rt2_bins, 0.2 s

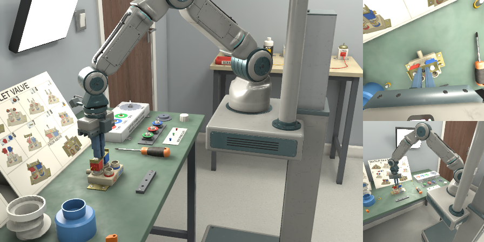R 457 394 85, 0 1 -100, -23 -97 -1, 7. Base. Camera -77 1350 603, 26 -90 -36, -96 -28 0

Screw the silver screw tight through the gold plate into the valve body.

0 128 128 128 128 129 48 255 128 128 128
